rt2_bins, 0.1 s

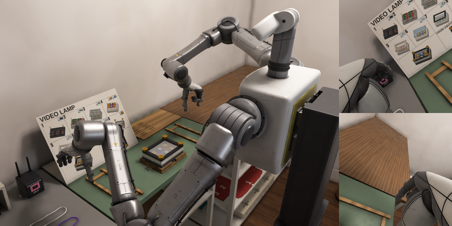R 509 -199 197, 0 -1 -100, -23 -97 1, 46, tips 12 8 134, 17 94 135, 7 47 80, -11 44 71. L 541 439 162, 0 -1 -100, -100 0 0, 104, tips 7 24 126, 25 -126 126, 7 -126 127, -11 -127 123. Base. Camera -246 914 830, 56 -70 -45, -78 -63 1

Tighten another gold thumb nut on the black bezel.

1 128 128 128 128 128 128 142 128 128 128 128 128 128 128 128 128 128 128 128 128 128 128 128 128 128 0 128 128 128 128 128 128 128 128 128 128 128 128 128 128 128
